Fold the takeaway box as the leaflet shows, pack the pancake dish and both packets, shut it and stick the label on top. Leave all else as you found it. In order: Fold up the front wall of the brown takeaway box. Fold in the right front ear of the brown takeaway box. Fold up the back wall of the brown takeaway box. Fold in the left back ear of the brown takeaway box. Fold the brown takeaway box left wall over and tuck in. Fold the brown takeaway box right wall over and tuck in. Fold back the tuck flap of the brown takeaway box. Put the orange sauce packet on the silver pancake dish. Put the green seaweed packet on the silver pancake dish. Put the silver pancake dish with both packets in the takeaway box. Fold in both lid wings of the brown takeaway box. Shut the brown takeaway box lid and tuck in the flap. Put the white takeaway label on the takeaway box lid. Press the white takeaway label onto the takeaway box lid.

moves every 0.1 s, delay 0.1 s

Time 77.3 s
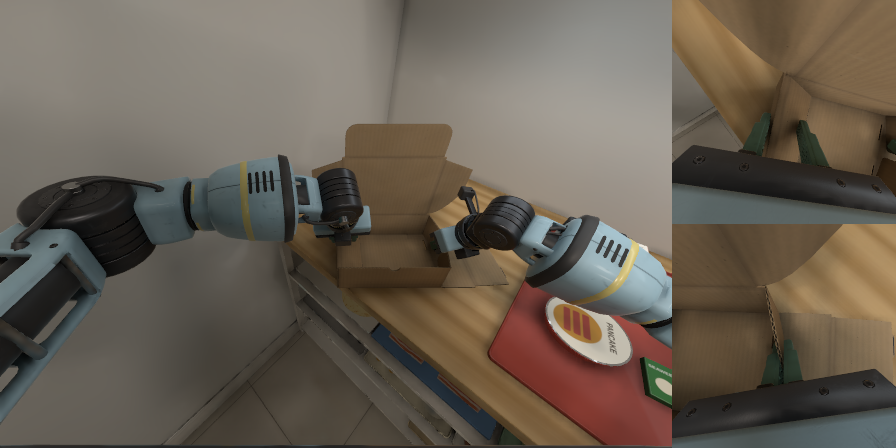C545 R565621351489585551597498524002e621579266 L506616352504591542600496498037e428554305 E500545

L493519506500500511500
L493512502499500503490
R499516499499500498500 L492511502496499498490
L491510502494499495490
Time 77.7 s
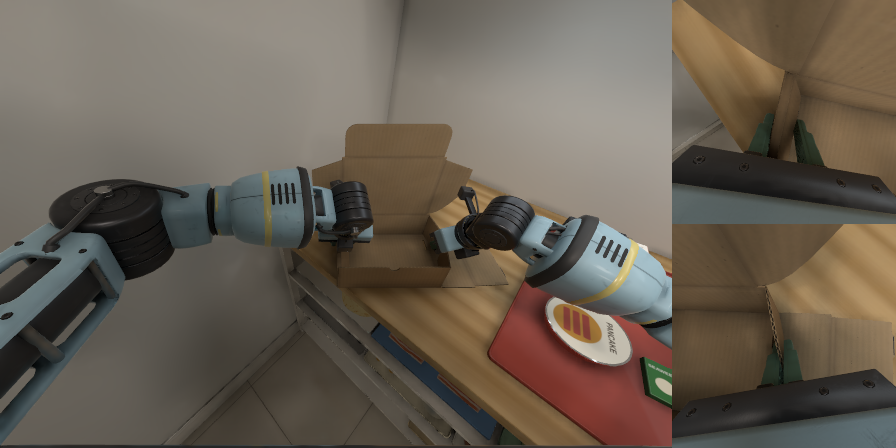C545 R565621351489585551597498524002e621579266 L504620353497590543600505498029e434555305 E500545

L490509502495499497490
L492509502497499501490
L493511502500499503490
L493513502503499503490
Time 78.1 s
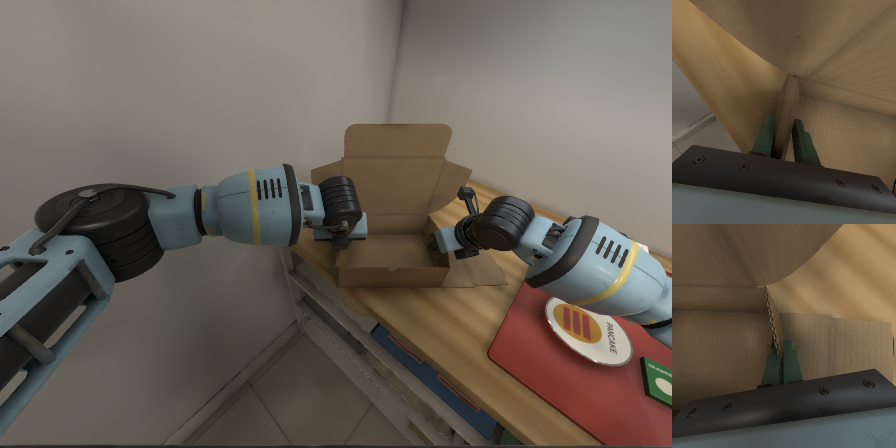C545 R565621351489585551597498525002e621579266 L503621353503592539600498498024e430557305 E500545

L493515503504499503500
L493518503504499503500
L492520503504499504500
L492521503503499503500
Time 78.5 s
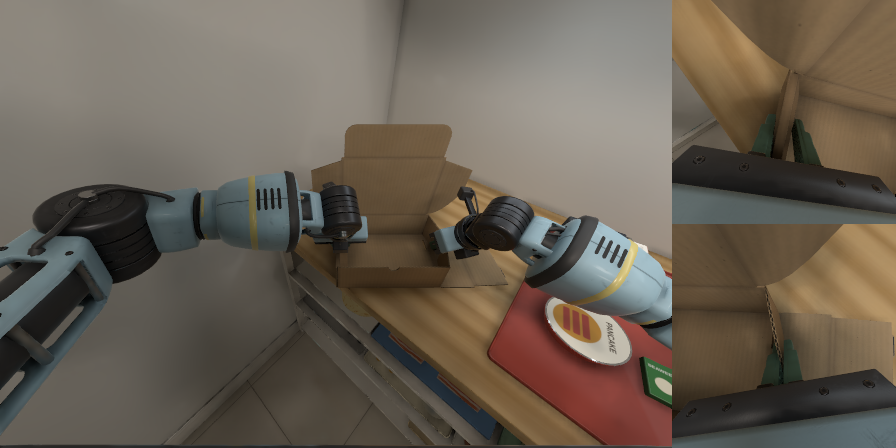C545 R565621351489585551597498524002e621579266 L504621354503588547600498497024e429557305 E500545

L492521503501499503500
hold
hold
hold
L492522503
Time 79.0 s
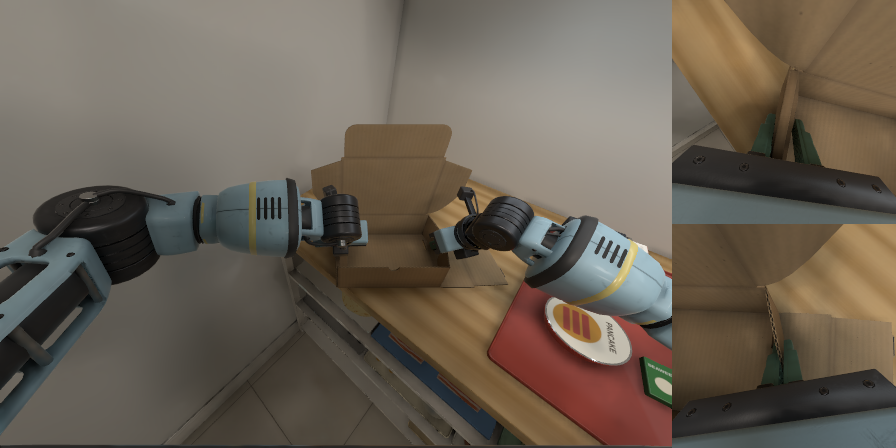C545 R565621351489585551597498524002e621579266 L504621354503586551600498497025e429557305 E500545

L492524503
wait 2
L492524502
L492526502
L491527502
hold
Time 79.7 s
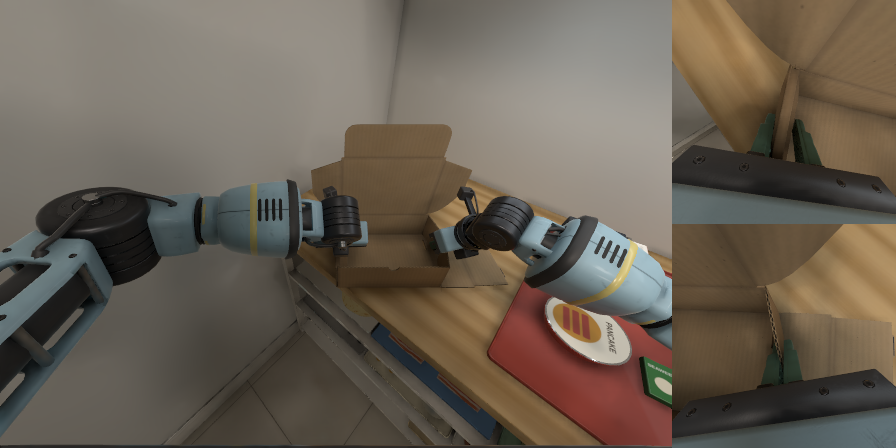C545 R565621352489585551597498524002e621579267 L504622354504586551600498497025e429558305 E500545

hold
L493519502496499503500
L494511502495499503510
L496503502495499503504
L497497502495500503500
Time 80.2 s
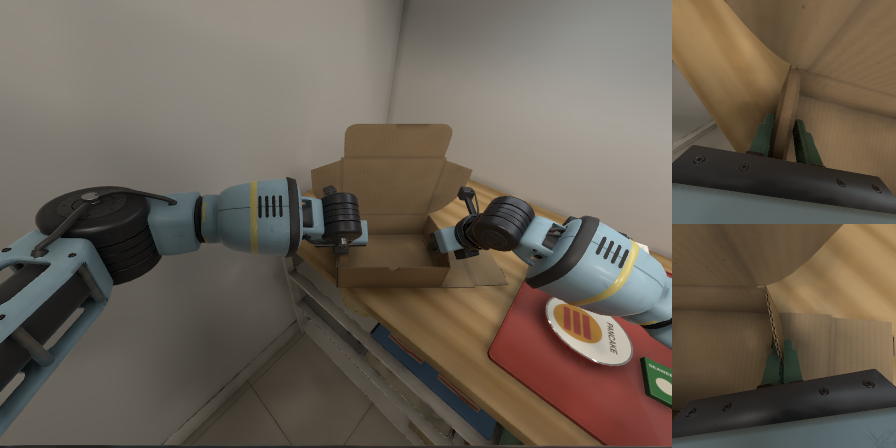C545 R565621351489585551597498524002e621579266 L503622353502588547600499498034e429557305 E500545

L499497502491500502500
L499503500486500501500
L499510498483500500500
L499512498483500500490
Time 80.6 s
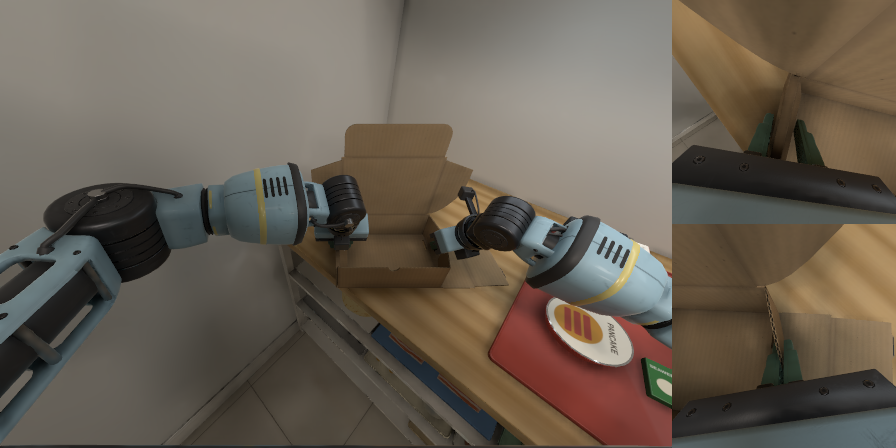C545 R565621351489585551597498525002e621579266 L503622353500594533600501498030e432557305 E500545

L498510498489500500500
L497509499496500500490
L496509499498501501490
L496509499499501502490
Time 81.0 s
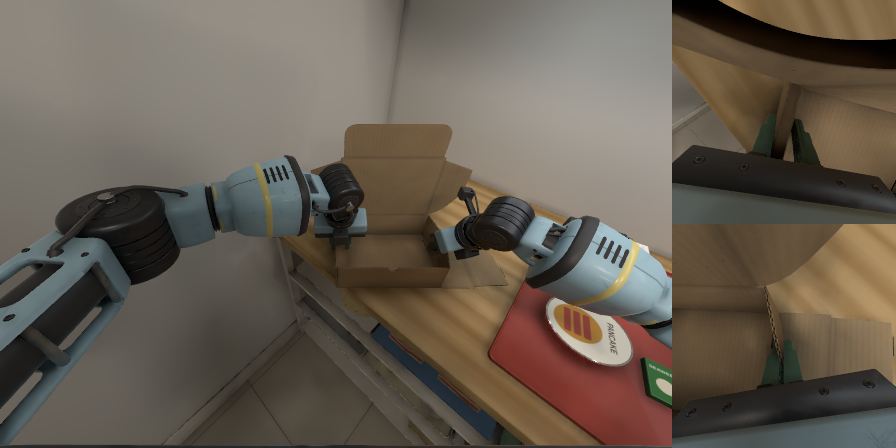C545 R565621351489585551597498525002e621579266 L503623353502598522600499498022e435558305 E500545

L496509500499500502490
L496508500499500502490
L496508500499500502490
L497508500499500502491
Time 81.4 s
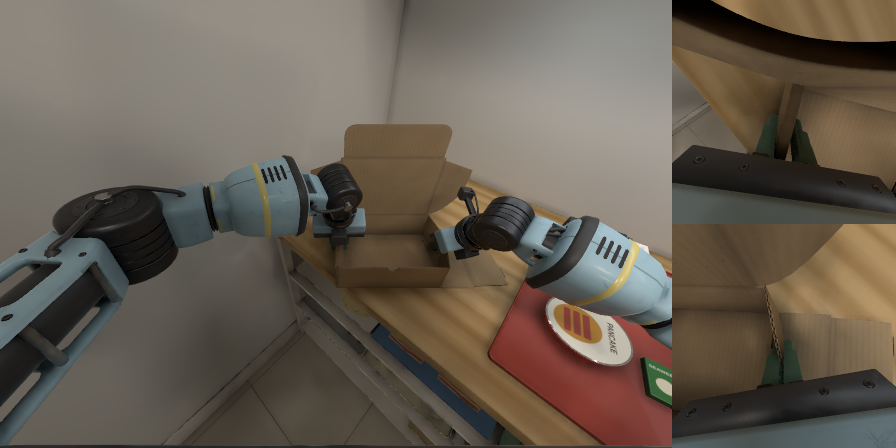C545 R565621351488585551597498525002e621579266 L502623353502598522600499498017e434558305 E500545

L498508500499500502492
L498508500499500502492
L499508500499500501493
L500508500499500500495
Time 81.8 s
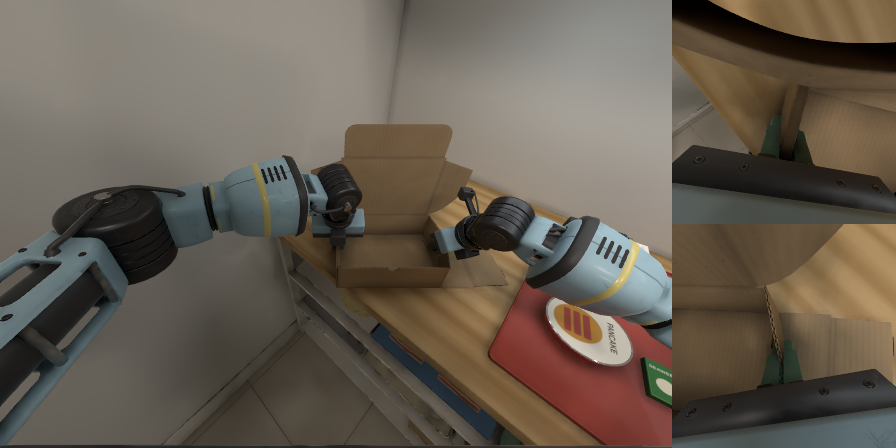C545 R565621351488585551597498525002e621579266 L502623353500598522600500498009e434558305 E500545

L501508500499500500495
L501507500499500500495
L501507500501499500495
L501505502508499500500
L501503503515500500500
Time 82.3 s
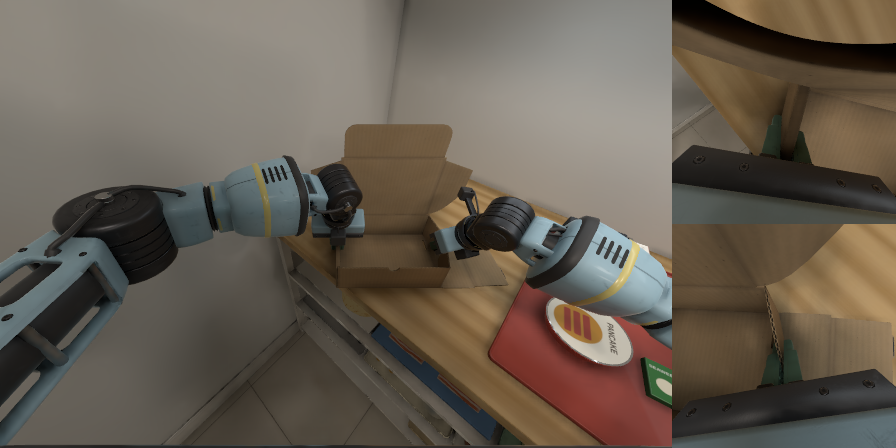C545 R565621351488585551597498525002e621579266 L502623353500598522600501498009e434558305 E500545

L501503503516499499500
L501504501513499499500
R501515500 L501506500510500500500
L502509500508500500500
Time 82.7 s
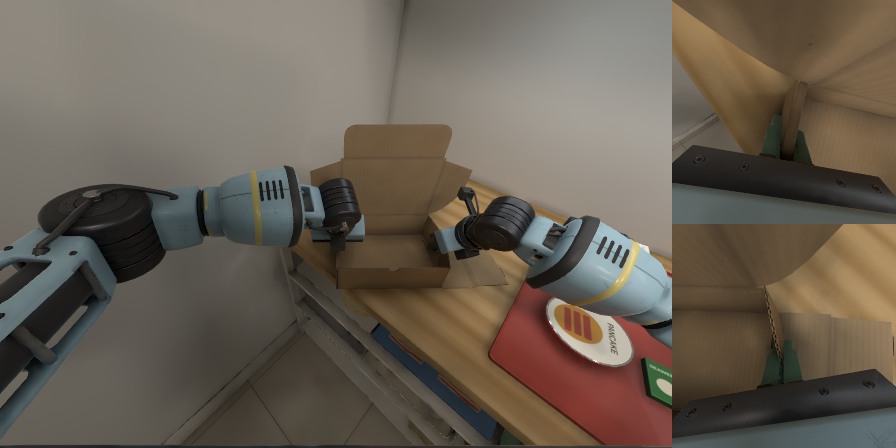C545 R565621351488585551597498525002e621579266 L501623354500592540600501498009e431557305 E500545

L502512499506500499500
L502513498505500499500
L502513497504500500500
L502513497
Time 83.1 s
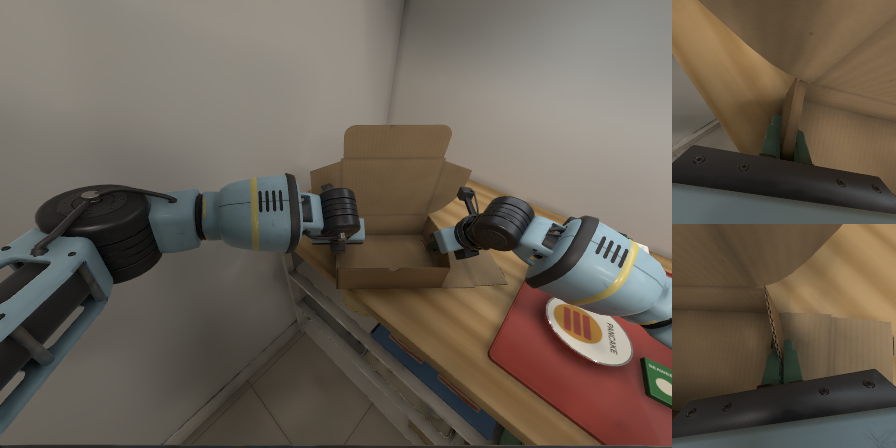C545 R565621351488585551597498525002e621579266 L501623355500589546600500498009e430557305 E500545

hold
hold
R501515500499502498522
hold
hold
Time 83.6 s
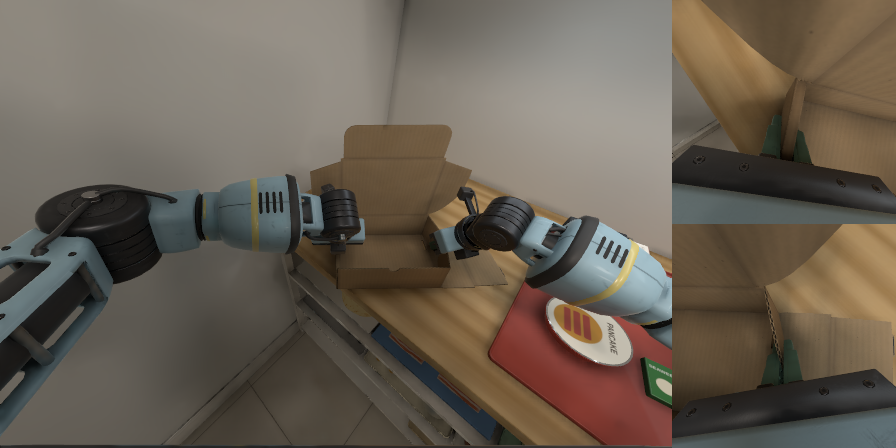C545 R565621351488585551597498525002e621579266 L501623355500588547600501499009e430557305 E500545

R500513498499500498500
R500505499500500498522 L499512499
R498498497 L498509498
R492492495501503500520 L497507497502498500500
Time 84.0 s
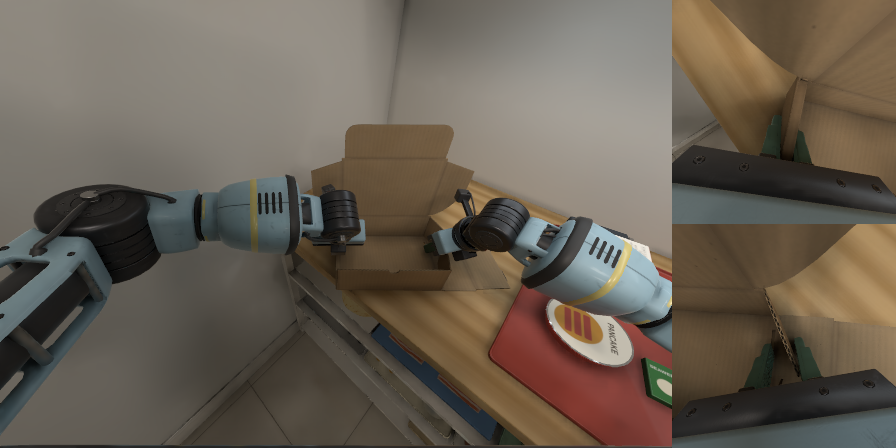C545 R565623351490587549597497524037e620579266 L502623354501588547600500497009e429557305 E500545

R486490493501512501500 L497506497
R478493491500518502500
R472497493499516502500
R470497498499511501500
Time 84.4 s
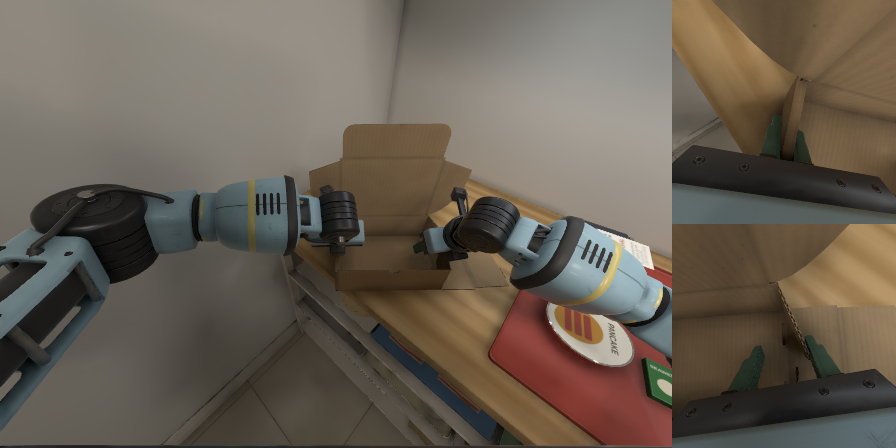C545 R558620348496586550600499510057e617581269 L501623353500588547600500499009e429557304 E500545

R473492507498506501500
R477488515497502500503e477494523
R479487521
R479489523499499500500
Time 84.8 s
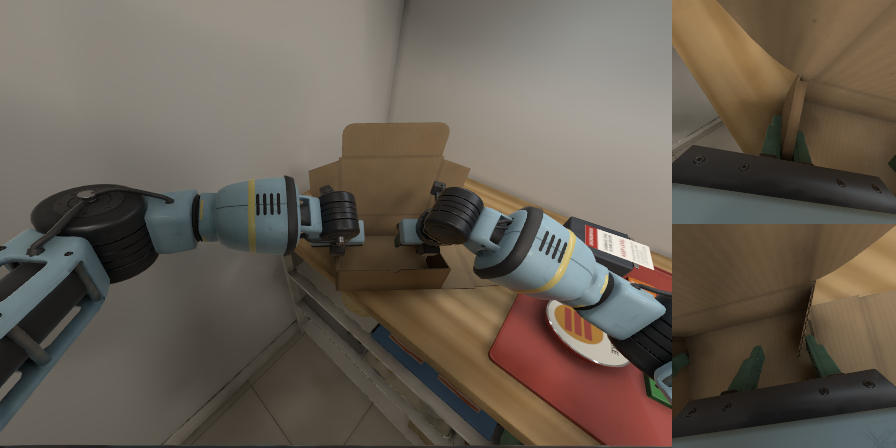C545 R547616350501588548600500499061e606582278 L501622353500588547600500500009e429557304 E500545

R484494520
R490499515
R496501509
R501500500500500500500
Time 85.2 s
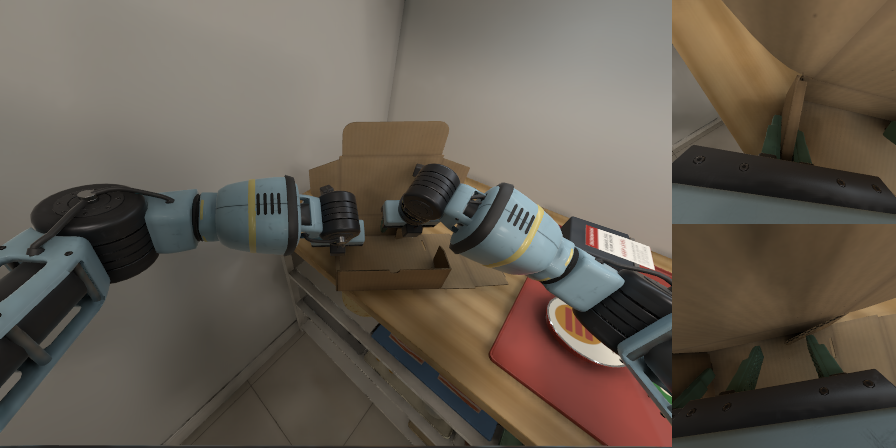C545 R540613359500588547600500499060e598580285 L501622353499588547600501500009e429557304 E500545

R512499485
R522496475
R530489478
R533482487499500501483
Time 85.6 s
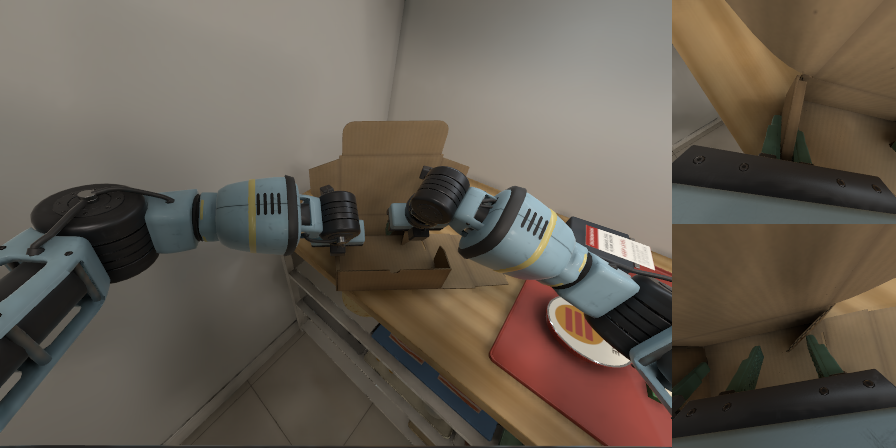C545 R544611353500588547600500499060e603580281 L501622353499588547600501500009e429557304 E500545

R532475493498500502500e527483487
R533472496497500505474
R539482497496499510500
R545495497494499513482
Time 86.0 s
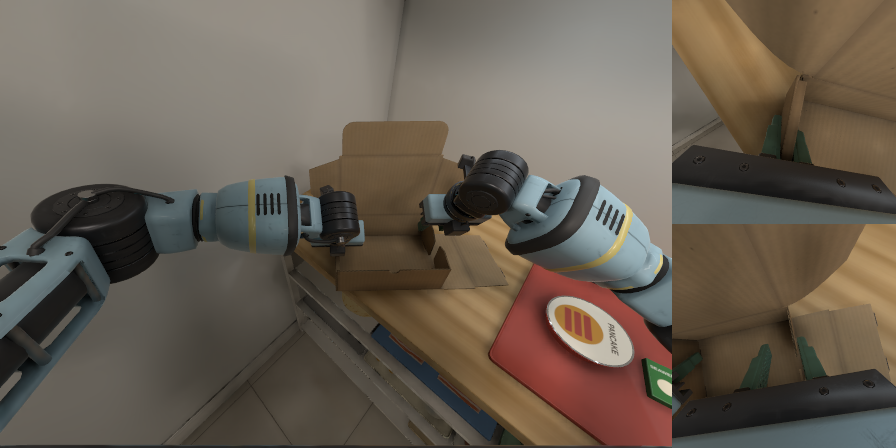C545 R558601349497589545600504499030e615575275 L501623353500588547600501500009e429557304 E500545

R548500497493499514500
R547501497493499513494
R547506498493499512500
R547510498493498511495 L499506500502500498500
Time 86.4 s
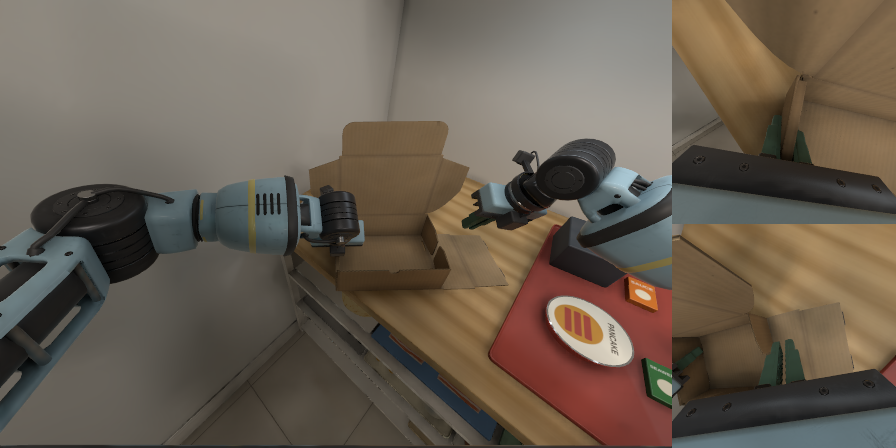C545 R578600347478590537597524500004e627572262 L501623353500588547600501499009e429557304 E500545

R547512498493498510500 L499506500502500495500
R544515499494498509500 L499505500503500492500
R535522500496498506500 L499505500503501491500
R525525500497499503500 L499505500502500493500
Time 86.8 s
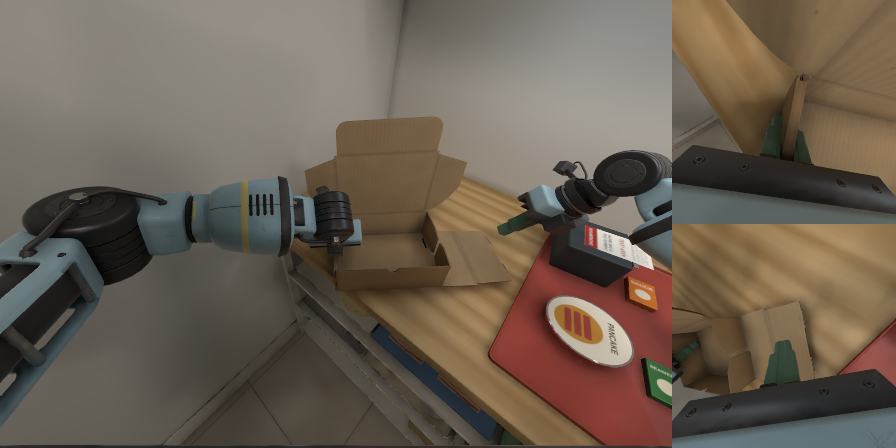C545 R598604345462588528592539500000e631571255 L501623353505588547600494500009e425557304 E500545

R512516500 L499505500502500496500
R503505500
hold
hold
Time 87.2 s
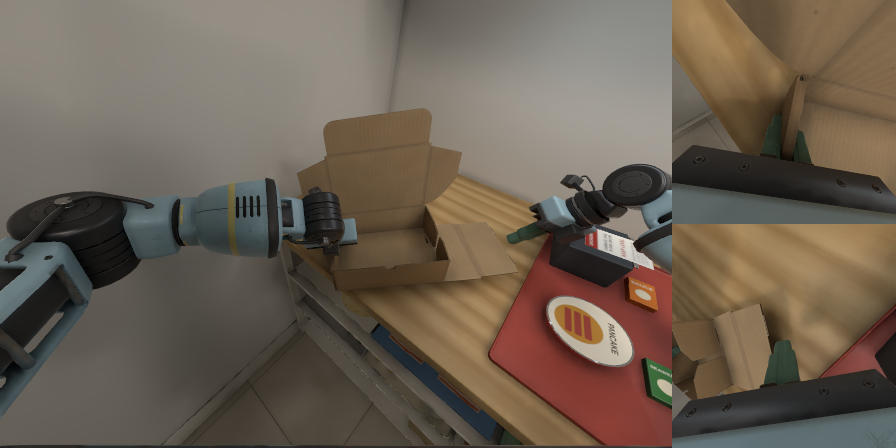C545 R605611345459588526591542500000e631572254 L500623353511588547599488500009e422558303 E500545

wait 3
R500500500
hold
hold
R496512500
R493523500
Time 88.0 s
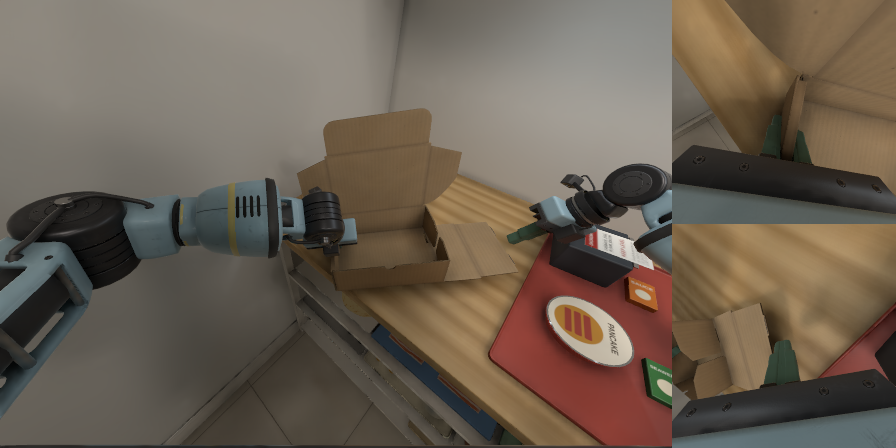C545 R605611344460588526591542499000e631572254 L500623353511588547599488500009e422558303 E500545

R489525500e498507499
R487518500
R487499500
R488481500500499500500
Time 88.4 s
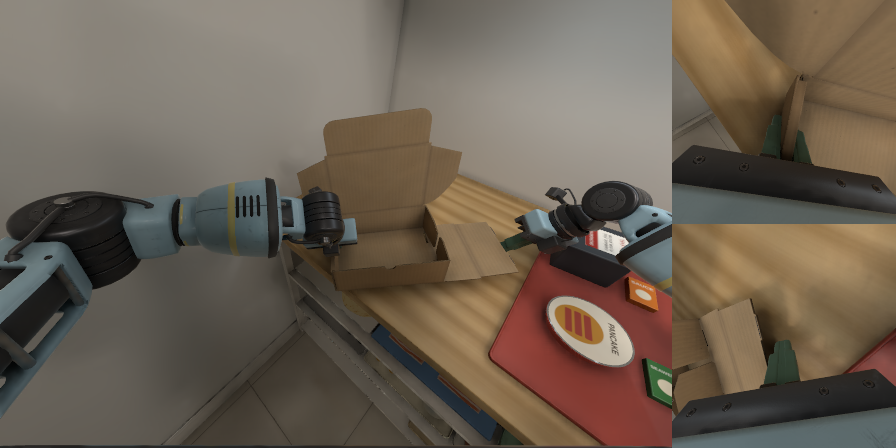C545 R601619344460588526591542499000e630575254 L500623353511588546599488500009e422558303 E500545

R488471500
R483470500
R472469500 L501506500503500503500
R462471499 L501506500503500506500
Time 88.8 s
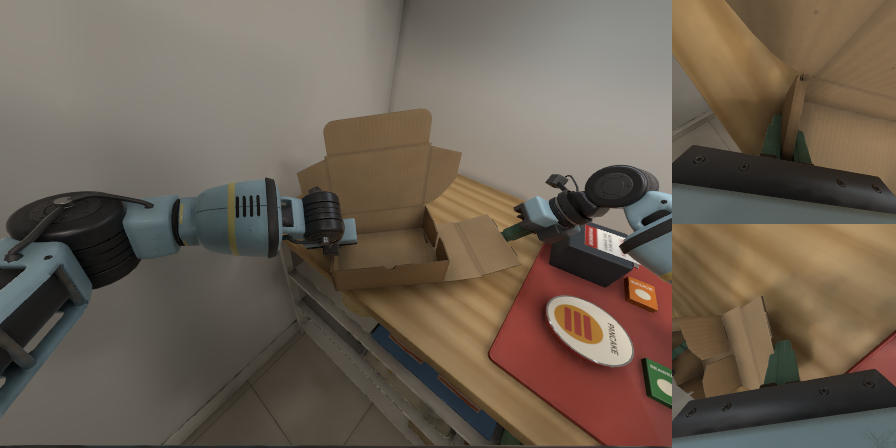C545 R595609345460588526591542500000e630572256 L500623353511588546599488500009e422558303 E500545

R454478499 L501506500502501507500
R451485500 L501506500502501506500
R449490500 L501506500502501504500
R450492500500500500520e484502519 L501506500503501502500
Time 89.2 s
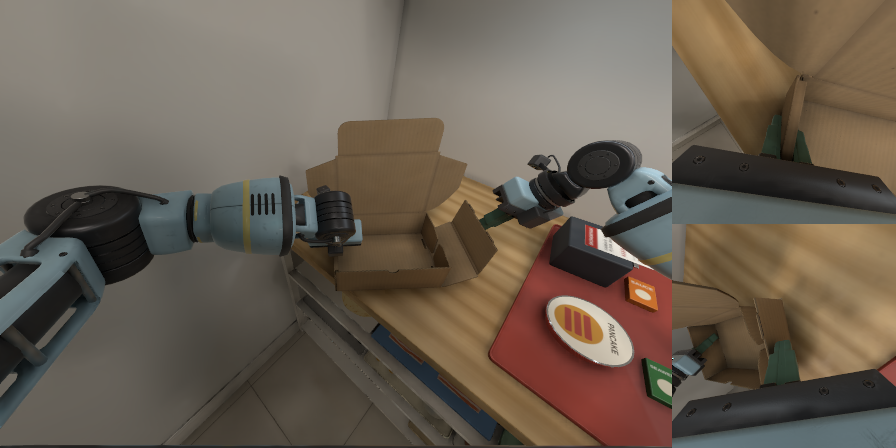C545 R578599345460588526591542500000e626572262 L500623353501588547600499500009e427557304 E500545

R458495500500500498500
R469500500501500495538
R481510502503501493500
R489518504505502492522
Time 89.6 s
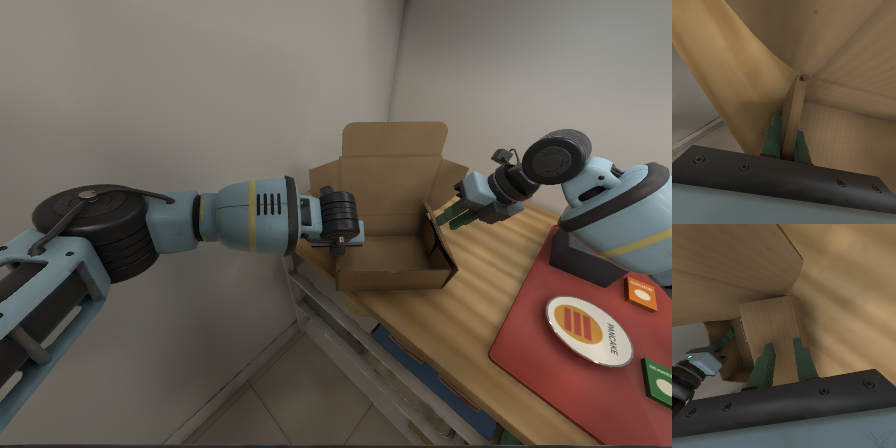C545 R560597345463589526592538500033e620573270 L501623353500588547600501499009e429557304 E500545

R492526506507502489500
R492531508508502486490
R496535509509502483500
R500536509508501482482
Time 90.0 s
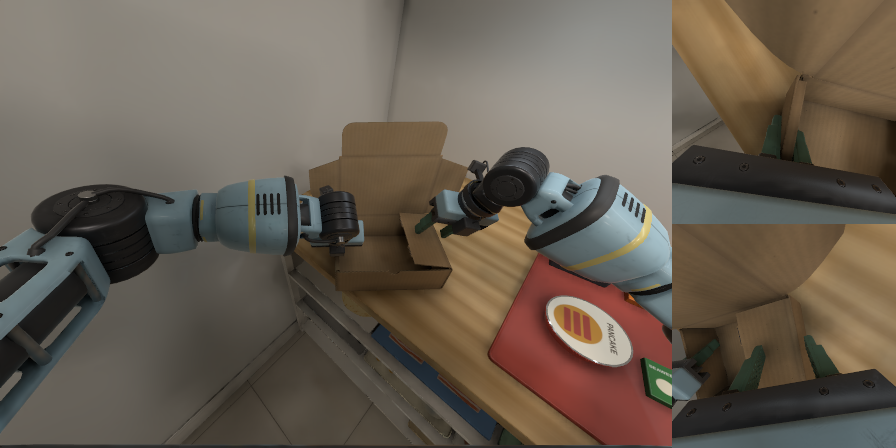C545 R556607347479591535597522500054e616577273 L501623353500588547600501499009e429557305 E500545

R503535509503500481500
R503534508496500482490
R506522505489501489485
R504514500485500498490
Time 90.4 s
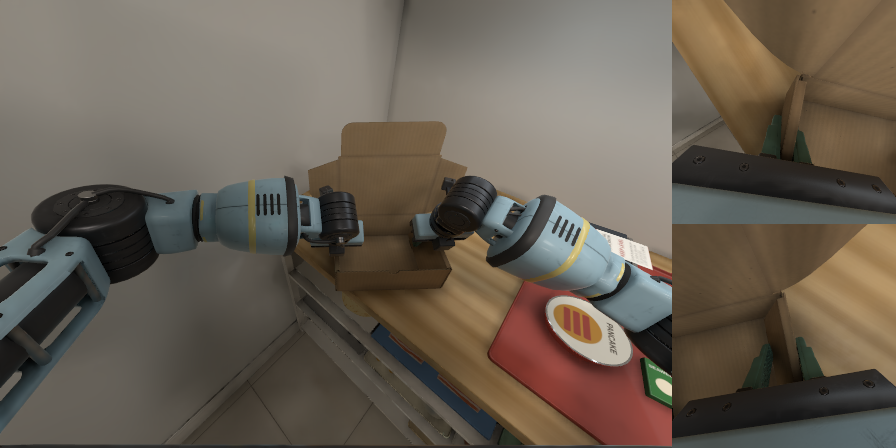C545 R557619351505592539600494499031e609580278 L500623353499588547600501500009e429557305 E500545

R506513499486500503490
R509513499489500504490
R509512499493500502490
R508511499497500499490e503499500
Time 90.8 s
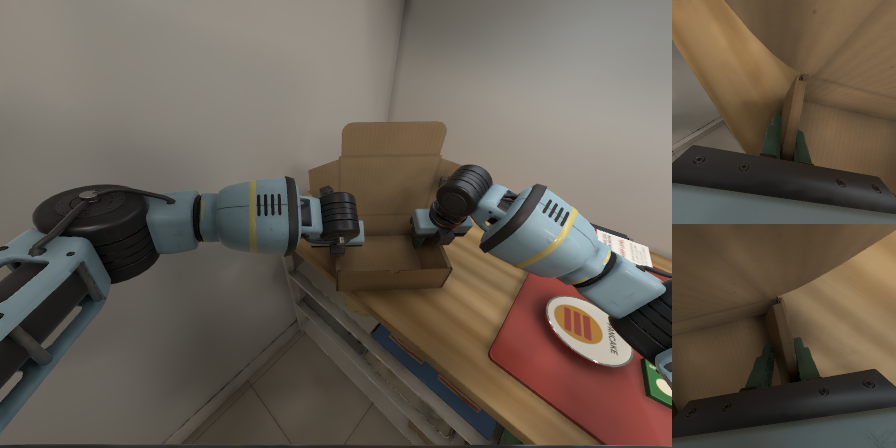C545 R558621351499597524600501500027e607579280 L501623353499588547600501500009e429557305 E500545

R508510501505501497490
R508510502512501497490
R508510503514500498500
R508511504512500498500
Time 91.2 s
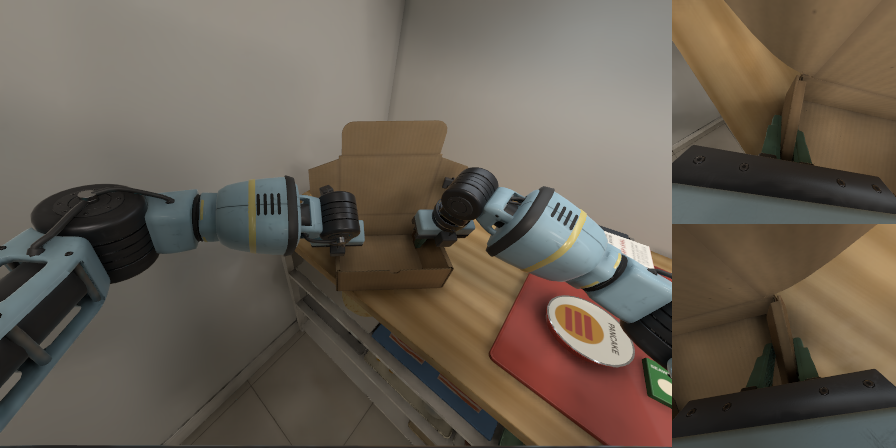C545 R558620351498595532600502500026e610579277 L501622353499588547600501500009e429557305 E500545

R508513504508500498500
R508515504505501497500
R509518504504501497500
R509519504504501497500
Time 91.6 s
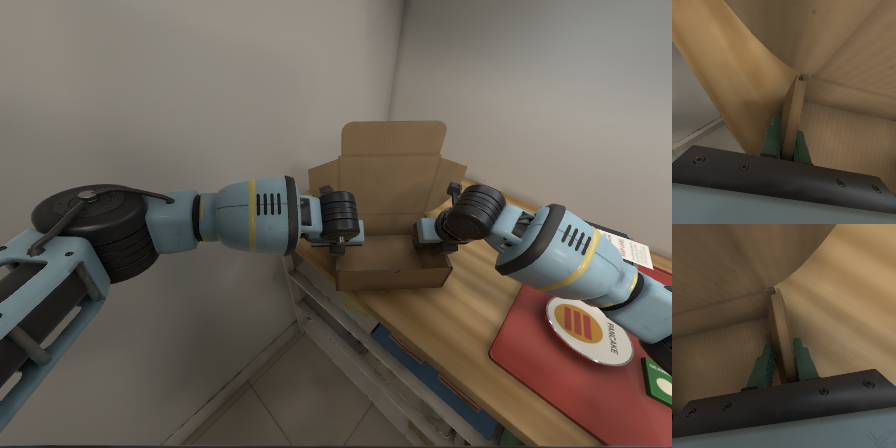C545 R558620351497589545600503501026e614581274 L501622353499588547600501500009e429557305 E500545

R509520504
hold
hold
R507514503497501497500
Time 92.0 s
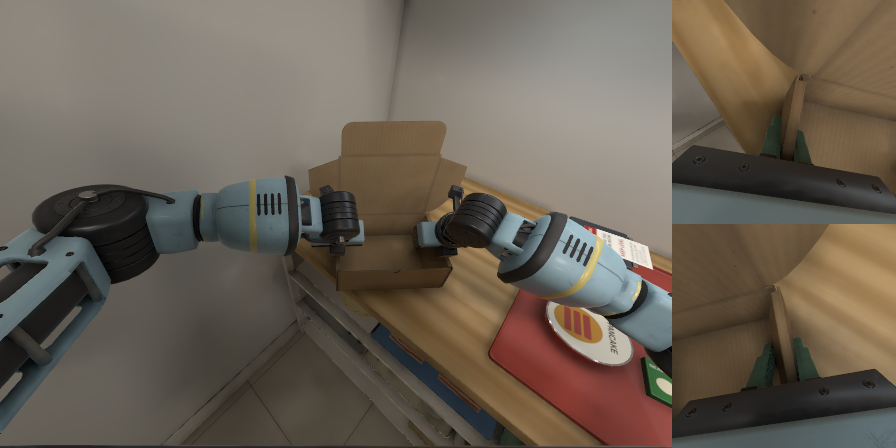C545 R558620351497586550600503501026e615582272 L501623354499588547600501500009e430557305 E500545

R505509503496501497510
R503503502495501497503
R500495502496500498500
R500497500492500498500
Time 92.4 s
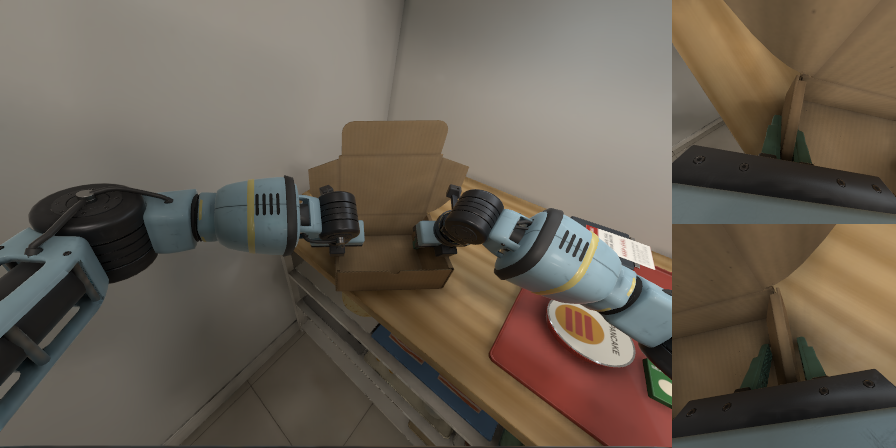C545 R558621351499589546600501500030e613581272 L501622353500588547600501499009e429556304 E500545

R501504499486500498497 L500506501502500500500
R501509499482500499500
R501512498483500499490
R502511499489500499491
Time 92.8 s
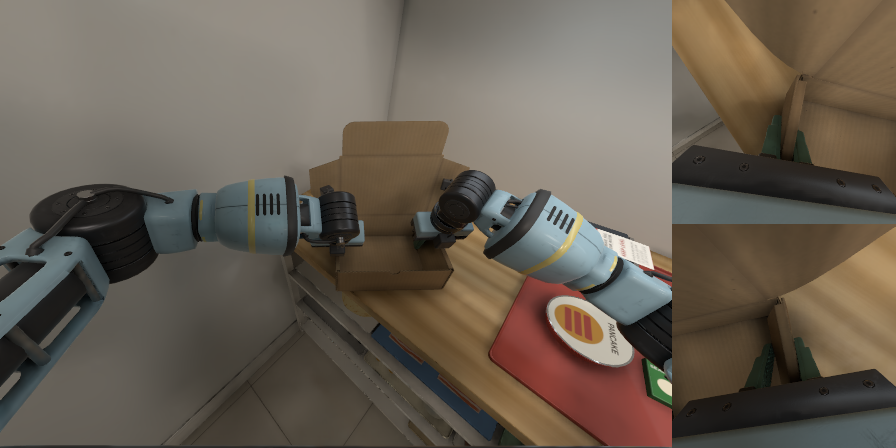C545 R558621351500596527600500500028e609579278 L501622353500588547600501499009e429557305 E500545

R502510499495499499490
R503510499498499499490
R504510499499499499490
R505510499
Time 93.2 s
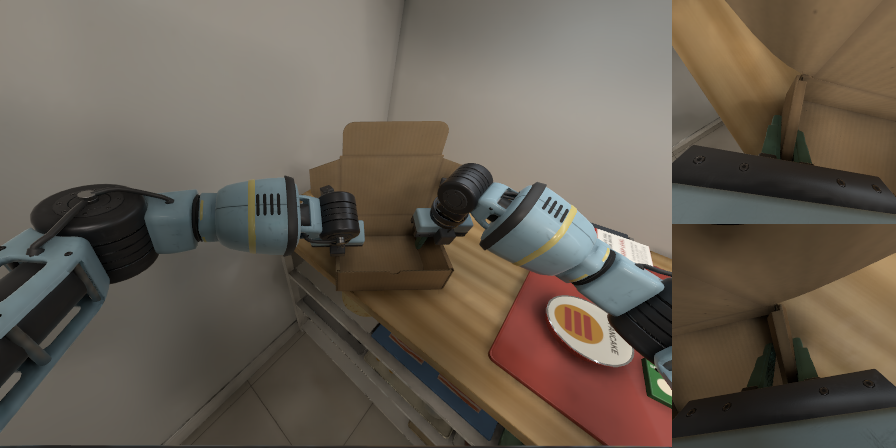C545 R558621351499598522600501499025e607579280 L501622353500588547600501499009e429557305 E500545

R505510499
R505510499499499498490
hold
hold
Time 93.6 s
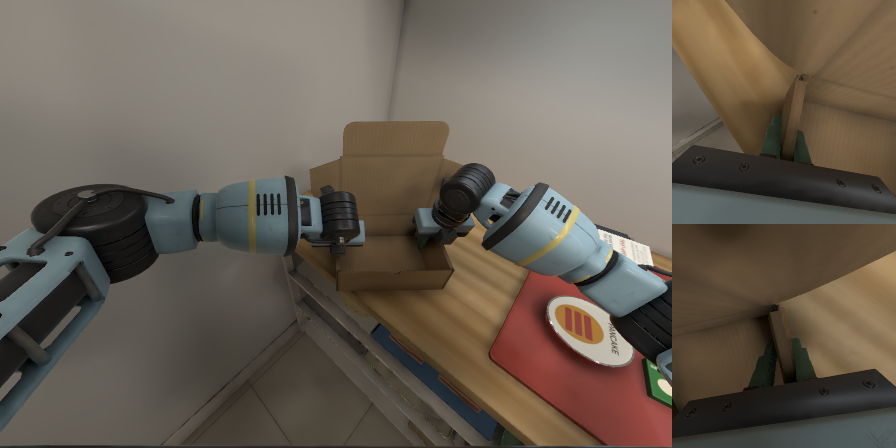C545 R559621351498598522600502499022e607579280 L501622353500588547600501499009e429557305 E500545

hold
R504508499
R504506499
R504504499
R504502499500499498490
R504500499e503495499
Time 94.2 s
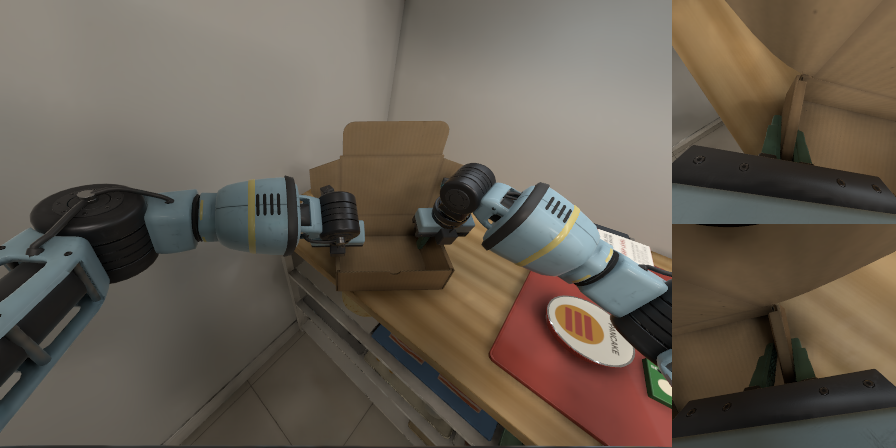C545 R559621350498598522600502500021e607579279 L501622353500588547600501499009e429557304 E500545

R503499499501500498490
R502499500501500498491
R501500500500499499492
R501500500500499499492
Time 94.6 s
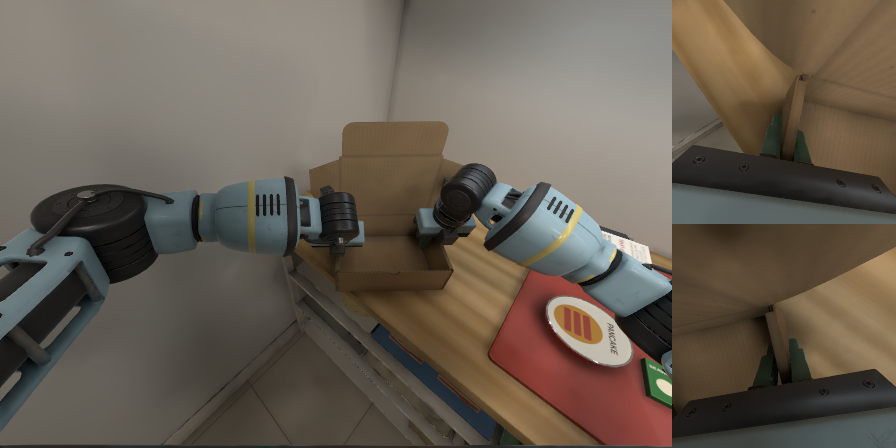C545 R559621350499597522600501499015e608578279 L501623353500588547600500498009e429557304 E500545

R500501500500499499493
R499501500500499499495
R498500500500499500495
R498500500500499500495
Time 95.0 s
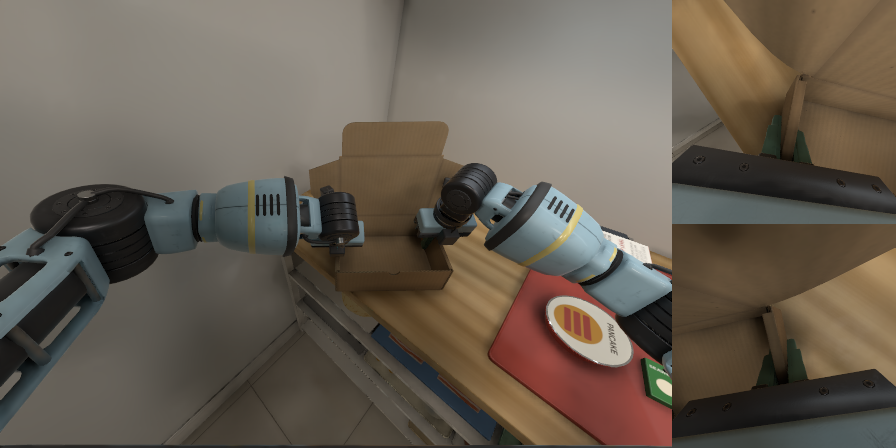C545 R560621350500598522600500499009e608578279 L501623353500588547600501498009e429557304 E500545

hold
hold
R498501502509499501500
R498501503516499501500
R498503502516499501500
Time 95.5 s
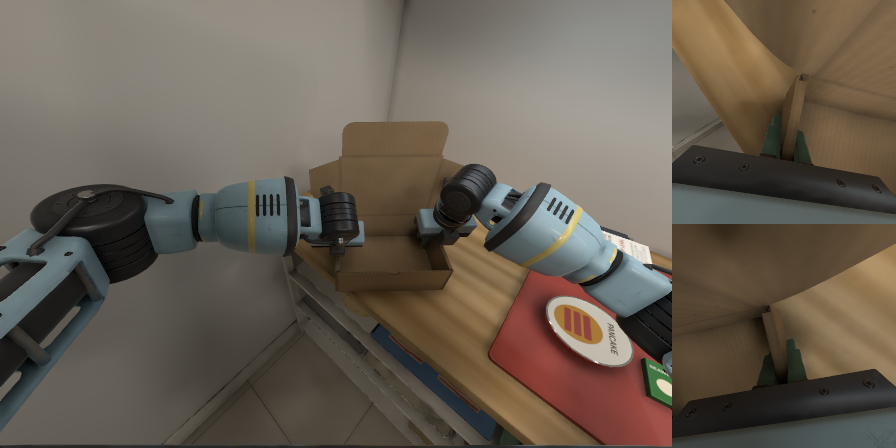C545 R560621350501597526600499499009e609578278 L501623353500588547600501498009e429557304 E500545

R497505501512498501500
R497508500509497501500
R497511499507497501500
R497514498505498501500
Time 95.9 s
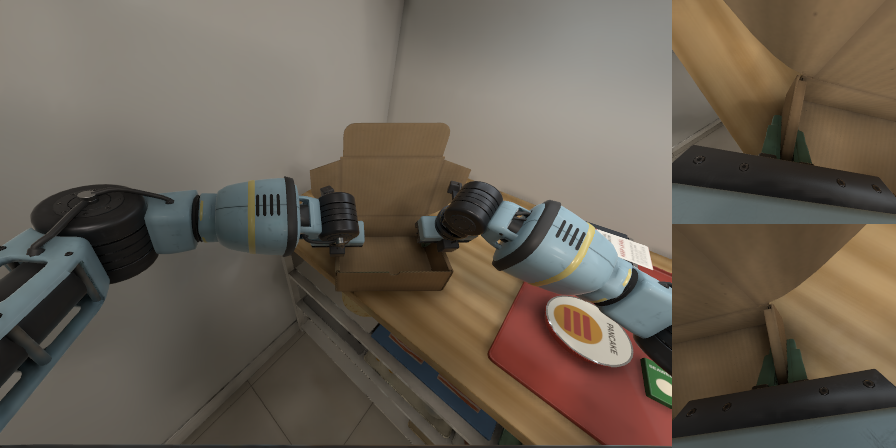C545 R560621352502590543600499498009e612580274 L501623353501588547600501498009e429557304 E500545

R497516498504498501500
R497516497
R497515497
hold
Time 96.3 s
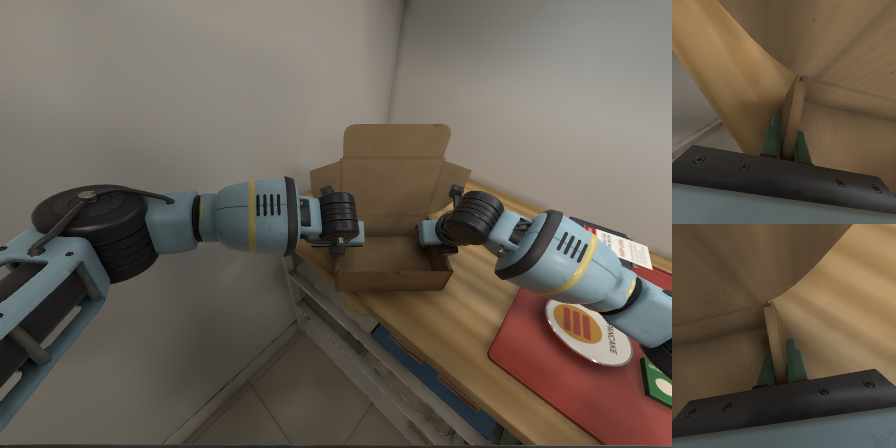C545 R561622353502587549600499498009e614582272 L501623353501588547600500498009e429557305 E500545

hold
R497507497 L499503501
R499500495 L500500500
R507498488499501501500 L509500498502502500500
R517498479500505501500 L520500496502506500500
R523499475499506501500 L527500494502508500500
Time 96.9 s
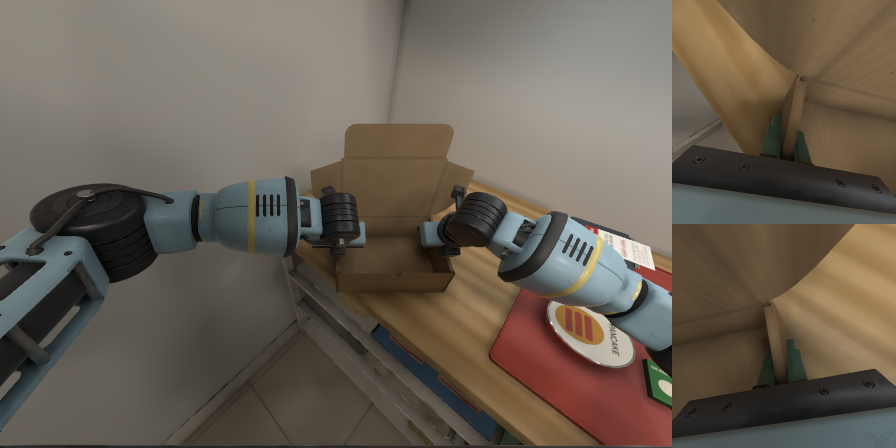C545 R562621350503587549600499496009e615581270 L503622352501588547600501496009e429556304 E500545

R524500475499506501500 L528500494501508500500
R522500475499507502500e522491479 L527500495501508499500
R521500475499507502500 L526501494501508499500
R521500475499506501500 L526501494501507499500
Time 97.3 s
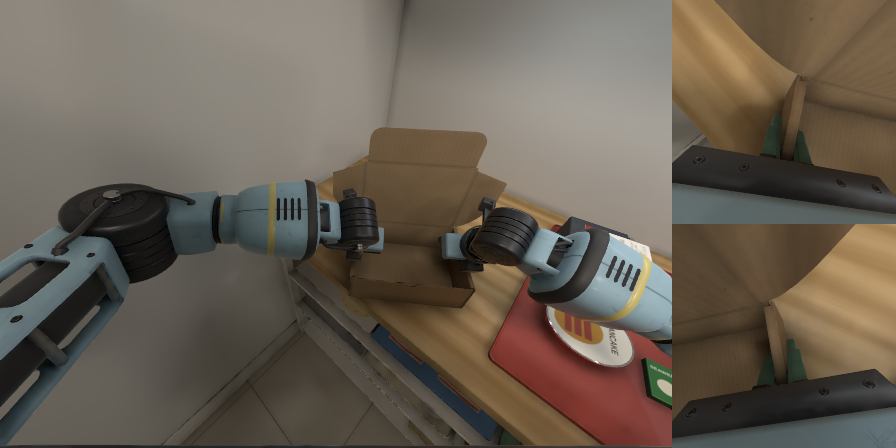C545 R572621340509587548599499484009e623579262 L514622349507588547599501483009e436557304 E500545

R519501478499505501500 L524502495501506500500
R511502486499502502500 L514506498501503500500
R503503494 L505509500
L500509502
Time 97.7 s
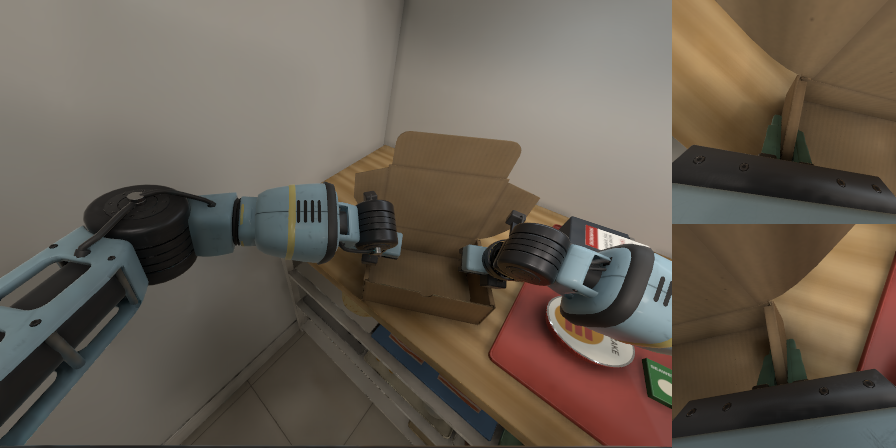C545 R580621331514587547596499474009e629576255 L523622346512588546596501473009e442557304 E500545

R498502500500498501500
hold
hold
R500501501500500500500
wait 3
R500501501500499500517
hold
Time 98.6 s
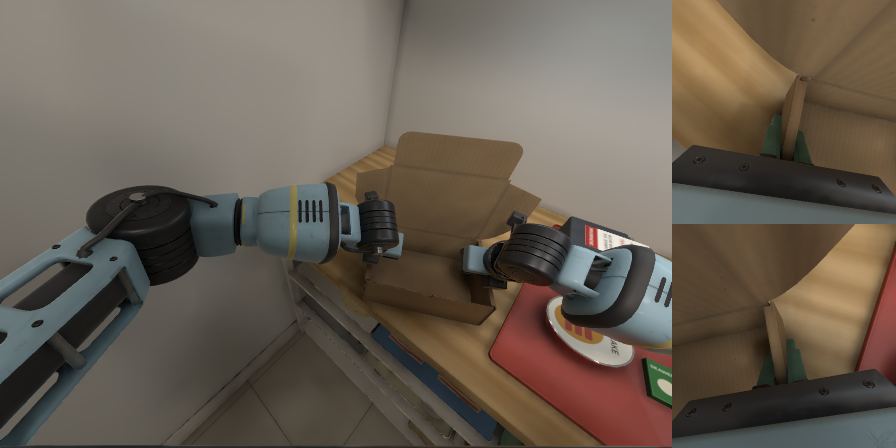C545 R580621331514587547596499473009e629577255 L523622346512588546596501473009e443557304 E500545

hold
R501501501500500500500
R500494497500499501500
R497476488
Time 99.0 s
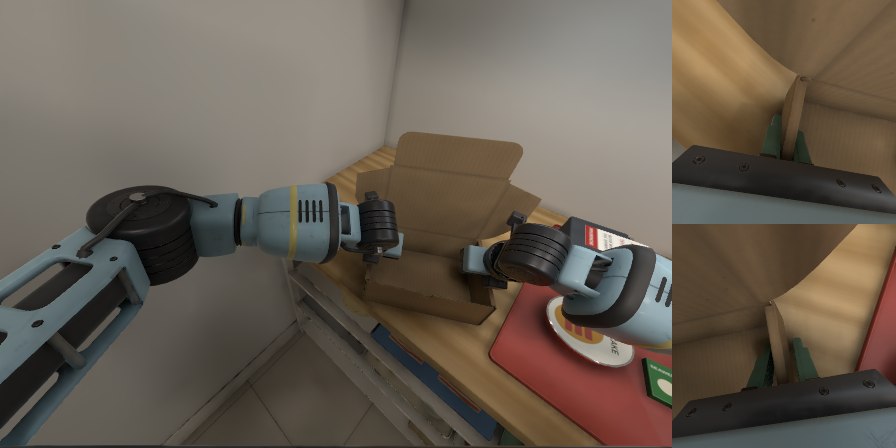C545 R580621331514587547596499474026e629576255 L523622346512588546596501473009e443557304 E500545

R496460481500499501500
R496455481498501503500
R498459485494505508500
R502467493488511517500
